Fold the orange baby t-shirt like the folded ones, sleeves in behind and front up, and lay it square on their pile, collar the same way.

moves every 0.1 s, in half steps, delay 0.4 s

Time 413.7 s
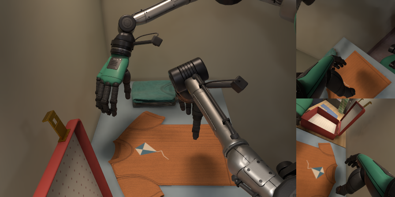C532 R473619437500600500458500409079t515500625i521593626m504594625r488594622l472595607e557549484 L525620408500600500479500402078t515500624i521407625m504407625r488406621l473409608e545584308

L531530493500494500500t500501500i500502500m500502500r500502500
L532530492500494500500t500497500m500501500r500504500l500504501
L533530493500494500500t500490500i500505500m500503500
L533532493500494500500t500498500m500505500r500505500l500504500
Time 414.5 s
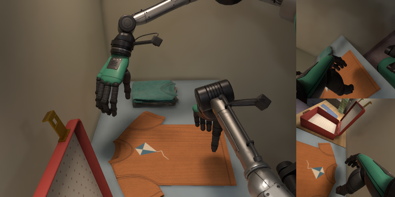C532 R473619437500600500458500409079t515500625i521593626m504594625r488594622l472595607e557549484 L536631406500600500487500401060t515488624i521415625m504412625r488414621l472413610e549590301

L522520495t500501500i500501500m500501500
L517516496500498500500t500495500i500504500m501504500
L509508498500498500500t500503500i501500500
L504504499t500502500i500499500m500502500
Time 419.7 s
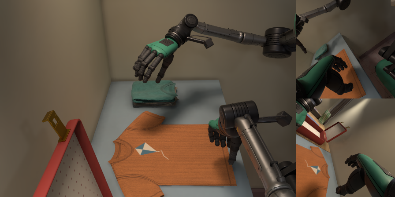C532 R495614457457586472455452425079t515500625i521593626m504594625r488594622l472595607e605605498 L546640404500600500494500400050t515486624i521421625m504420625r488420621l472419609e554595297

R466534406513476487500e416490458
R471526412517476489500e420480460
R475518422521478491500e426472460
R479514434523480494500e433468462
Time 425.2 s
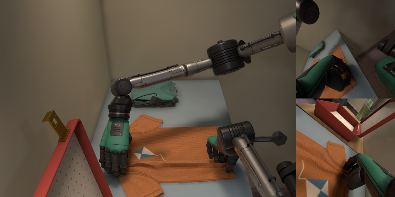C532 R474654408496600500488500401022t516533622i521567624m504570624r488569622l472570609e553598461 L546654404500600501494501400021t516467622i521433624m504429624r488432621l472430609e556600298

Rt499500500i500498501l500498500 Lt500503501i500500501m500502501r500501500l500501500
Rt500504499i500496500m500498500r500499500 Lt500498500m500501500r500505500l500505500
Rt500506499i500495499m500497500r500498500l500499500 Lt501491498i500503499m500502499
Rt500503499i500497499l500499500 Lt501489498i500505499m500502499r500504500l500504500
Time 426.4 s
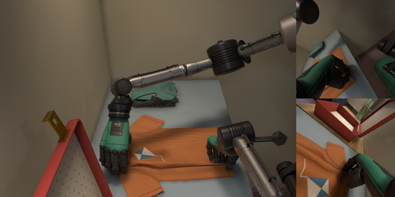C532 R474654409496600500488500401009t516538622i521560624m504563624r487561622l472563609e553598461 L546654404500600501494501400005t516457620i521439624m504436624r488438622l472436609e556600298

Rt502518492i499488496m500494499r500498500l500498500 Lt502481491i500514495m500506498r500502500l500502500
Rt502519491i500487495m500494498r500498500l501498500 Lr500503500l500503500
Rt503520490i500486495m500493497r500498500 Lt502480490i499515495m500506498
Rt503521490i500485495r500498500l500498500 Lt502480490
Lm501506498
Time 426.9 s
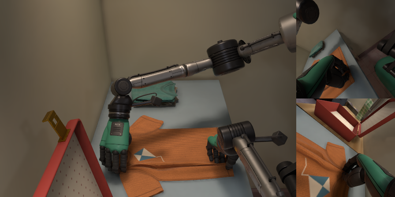C532 R474654409496600500488500401001t516543621i520558624m504559624r487558622l472560609e553598461 L546654404500600501494501400001t516455621i521440624m504439624r488440622l472438609e556600297

Rm501492497r500499500 Li499516494m501507498r500501500l500501500
Rt502522489i499484494r500499500l500499500 L500504500t503479490
Rr500499500l500499500 Lt503479489r500502500l500501500
Rm500492497r500499500l500499500 Li500517494m500507497l501501500
Rt502523489r500499500l500499500 Lt503478489
Rm500491497 Ll500501500
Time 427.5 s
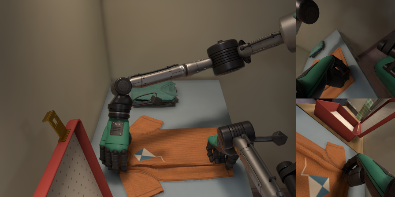C532 R474654409496600500488500401000t517543621i521558625m504559624r487555622l472557609e553598461 L546654404500600501494501400000t516455621i520440625m504441624r488443622l472441609e556600297

Ri498483493r500499500 Ll500501500
R500500500t502524488r500499500l501499500 L502500499i499518493m501508497r500501500
R500496500m500491496r500499500 L500496500
R500490500i500482493l500499500 L500490500
R500484500 L501486502l500501500
R500480500m501491496l500499500 L501482502t503477488
R500478500r500499500 L500478500
R500474500 L500474500
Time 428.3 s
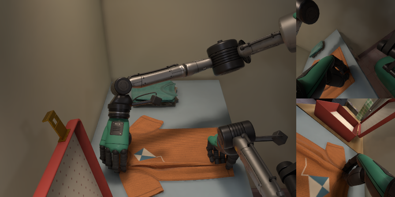C532 R474654409496600500489500401000t516543622i520558625m504558625r487553622l473555609e553598461 L546653404500600500494500400000t516455621i520440625m504441625r488445622l473443609e556599297

R502472499 L500472500r500501500
R502468499 L500470500
R500466500 L502466499
R499462498e494480508 L502462499
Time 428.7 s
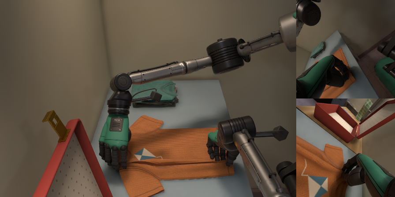C532 R474650409496600500488500401000t517543622i522558625m504558625r487552622l472554609e553597462 L546650404500600500494500400000t516455622i520440625m504441625r488445622l473444609e556598297

R500460497 L500460497
R501456494 L501458494
R501456492 L501456492
R500454490 L500454490
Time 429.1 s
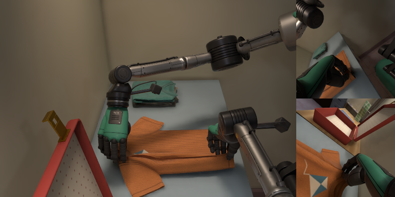C532 R474644409496600500488500401000t517543622i522558625m504558625r487551622l473554609e552596464 L546643404500600500494500400000t516455622i520440625m504441625r488446622l473444609e554596297

R498452488 L500454490
R498452488 L500452490
R498452488 L501452489
R500454487 L501452489
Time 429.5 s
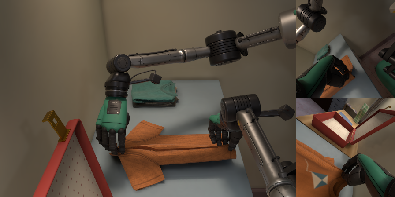C532 R474635408496600500488500401000t517543622i522558625m504558625r487551622l473554609e551592465 L546635403500600500494500400000t516455622i520440625m504441625r488446622l473444609e553593296

R500454487 L500454487e494472492
R501456489 L500458487
R500460490 L500462490
R500464490 L499464493
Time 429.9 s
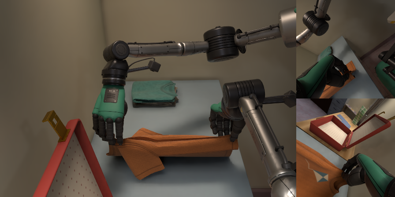C532 R474625405496600500488500401000t517543622i522558625m504558625r487551622l473554609e549588464 L546625400500600500494500400000t516455622i520440625m504441625r488446622l473444609e552589294

R499470493 L501470492
R499482496 L501482494
hold
hold
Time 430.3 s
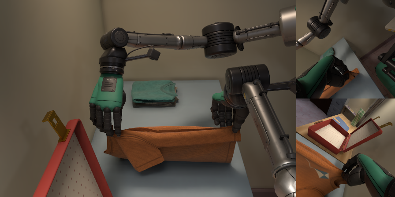C532 R473616403496600500488500401000t517543622i522558625m504558625r487551622l473554609e548585463 L546616398500600501494500400000t516455622i520440625m504441625r488446622l473444609e551584292

hold
R502498499 L500498500
R502490496 L500490497
R501480494 L502480493
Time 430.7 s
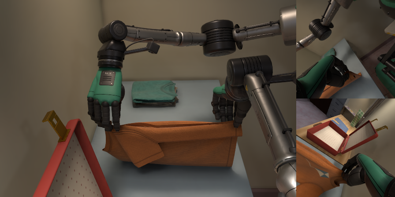C532 R473612402496600500488500401000t517543622i522558625m504558625r487551622l473554609e547583462 L546612397500600500494500400000t516455622i520440625m504441625r488446622l473444609e551582292

R500472490 L502474490
R500468487 L501470489
R500464487 L500464487
R500462487 L499460486
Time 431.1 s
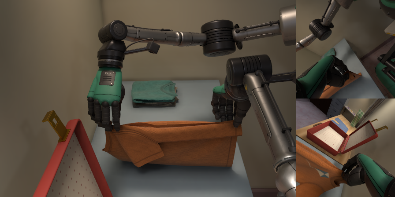C532 R473612401496600500488500401000t517543622i522558625m504558625r487551622l473554609e547583462 L546611397500600500494500400000t516455622i520440625m504441625r488446622l473444609e551582292

R500458484 L499458486
R499456483 L500456484
R499454483 L499456483
R500454484e490468488 L499454483
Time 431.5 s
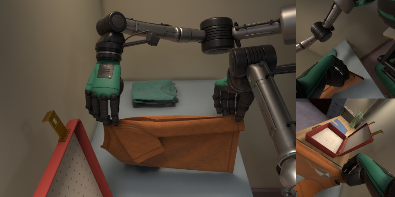C532 R473605399496600500488500401000t517543622i522558626m504558625r487551622l473554609e545580460 L546605395500600500494500400000t516455622i520440625m504441625r488446622l473444609e551579290

R500454484 L499454483
R500456484 L500456484
R500458484 L500458484
R500460484 L499460486
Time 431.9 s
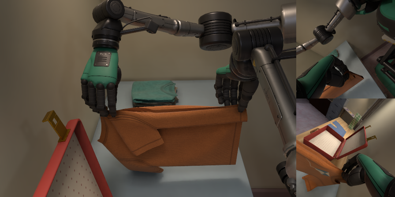C532 R473597396496600500488500401000t517543622i522558626m504558625r487551622l473554609e543575457 L546596391500600500494500400000t516455622i520440625m504441625r488446622l473444609e551576289

R499462486 L500464487e500476497
R500466487 L501466489
R501470492 L500470490
R501478492 L499476493
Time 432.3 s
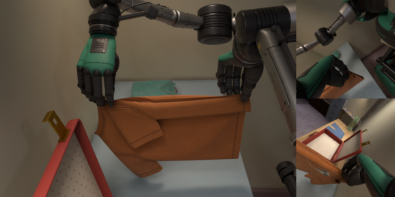C532 R473587392496600500488500401000t517543622i522558626m504558625r487551622l473554609e542569454 L546587388500600500494500400000t516455622i520440625m504441625r488446622l473444609e551572288

R501486494 L501488494
hold
hold
L501498502
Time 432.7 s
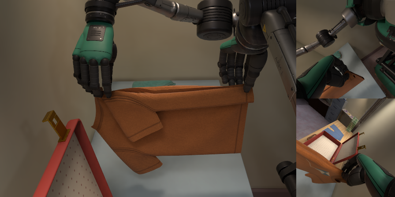C532 R473580390496600500488500401000t517543622i522558626m504558625r487551622l473554609e541565451 L545580385500600500494500400000t516455622i520440625m504441625r488446622l473444609e551568287

hold
hold
hold
hold
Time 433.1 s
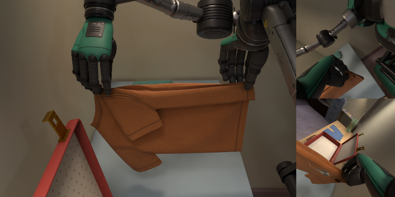C532 R473579389496600500488500401000t517543622i522558626m504558625r487551622l473554609e540564450 L545578384500600500494500400000t516455622i520440625m504441625r488446622l473444609e551567287

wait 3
R500500490 L501498492
R498500481 L500500482
R500500474500498500500 L500500474
R500500474 L500502474
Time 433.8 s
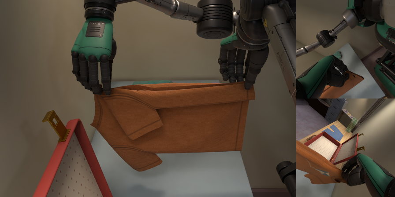C532 R473579389496600500488500401000t517543622i522558626m504558625r487551622l473554609e540564450 L545578385500600500494500400000t516455622i520440625m504441625r488446622l473444609e551567287

R499502477500500500500 L499504477
R499504480 L499504480
R500506484 L499506483
R500508487 L499508486
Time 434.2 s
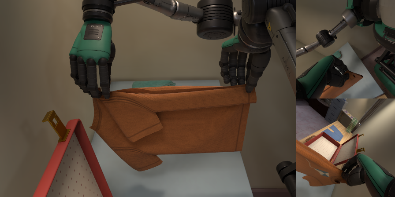C532 R472579385496600500489500401000t517543622i522558626m504558625r487551622l473554609e540563447 L545578381500600500494500400000t516455622i520440625m504441625r488446622l473444609e553568284

R501510492 L499510493
R500512497 L502512499
R499518506 L501518507
R500524513 L500524513
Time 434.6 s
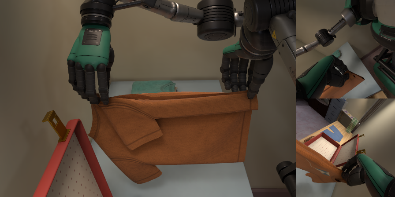C532 R472580381496600500489500401000t517543622i522558626m504558625r487551622l473554609e540563444 L545579377500600500494500400000t516455622i520440625m504441625r488446622l473444609e556569280

R501526520 L502526519
R502522524 L503522523
R503518529 L503518529
R502514534 L502516534
